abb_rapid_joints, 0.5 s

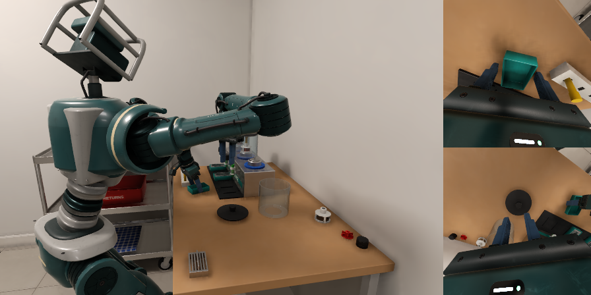R joints 115 59 -102 122 -75 91 -118, 369 -228 230, 0 0 -100, 0 100 0, 30. L joints 96 18 -123 103 66 -52 79, 459 34 23, 31 -11 -94, 31 95 -1, 76. Torso joints 363. Base. Camera -314 -783 504, 74 63 -25, 65 -76 0
T_ROB_R: MoveAbsJ [114.5,58.8,-102.2,122.4,-74.6,91.1,-117.7], vmax, fine, tool0;
T_ROB_R: g_MoveTo 30.1;
T_ROB_L: MoveAbsJ [96.2,17.7,-123.5,103.4,66.4,-51.6,79.4], vmax, fine, tool0;
T_ROB_L: g_MoveTo 76.0;
Set_torso [363.1];
Set_base [0.0,0.0,0.0];

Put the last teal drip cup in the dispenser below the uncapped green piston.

T_ROB_L: MoveAbsJ [96.1,17.7,-123.5,103.3,66.3,-51.6,79.4], vmax, fine, tool0;
T_ROB_L: g_MoveTo 53.0;
